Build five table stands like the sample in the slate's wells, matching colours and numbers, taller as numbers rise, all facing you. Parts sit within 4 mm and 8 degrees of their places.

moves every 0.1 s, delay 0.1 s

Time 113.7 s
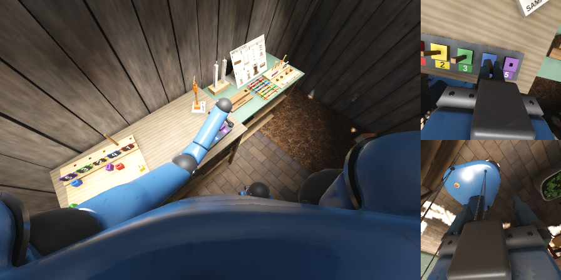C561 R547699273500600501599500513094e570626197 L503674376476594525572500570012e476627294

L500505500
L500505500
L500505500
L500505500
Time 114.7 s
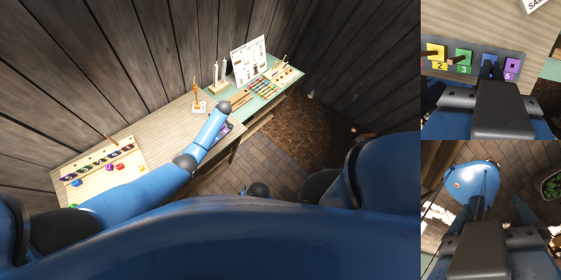C561 R547699273500600501599500513094e570626197 L503678377476594525572500570012e476627293

hold
hold
hold
hold
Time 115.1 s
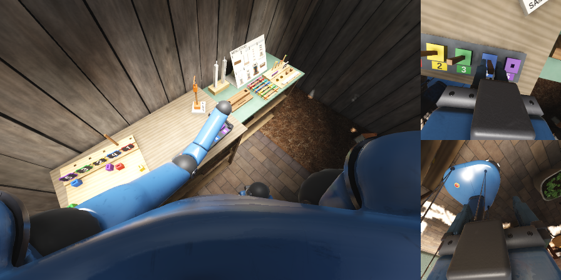C561 R547699273500600501599500513094e570626197 L503678376476594525572500570023e476627293

hold
hold
L500488500
L499478500500500500506
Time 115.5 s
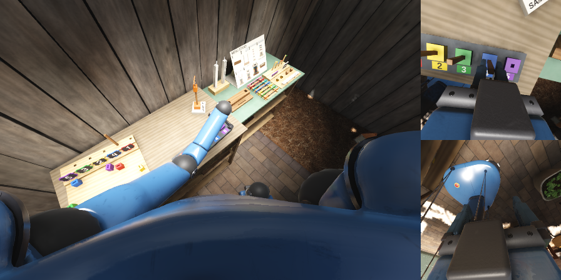C561 R547699273500600501599500513094e570626197 L503678377476594525572500570023e476627293

L498476499
L494480499
L482485499500501500500
L469490498
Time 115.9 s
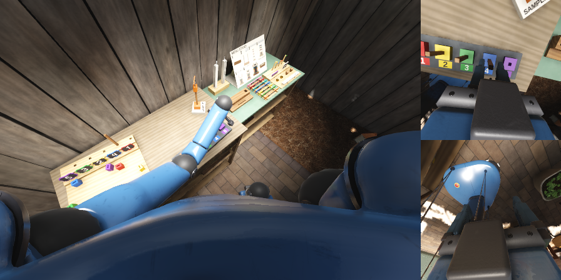C561 R547699273500600501599500513094e570626197 L502669376476594525572499570029e476627294

L459493497500502500500
L451495496
L448497496499502501500
L449499496499502501500
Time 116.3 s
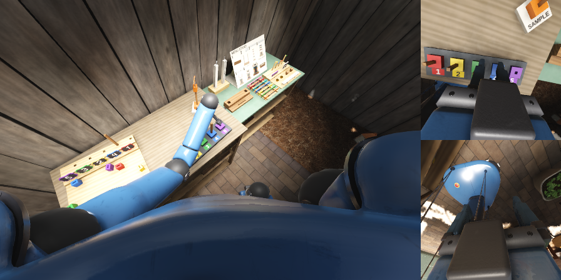C561 R547699273500600501599500513094e570626197 L485665375477594526573499568029e467633290

L449500495500502500500
L449500495
L449499494500502501500
L449499493500502501500
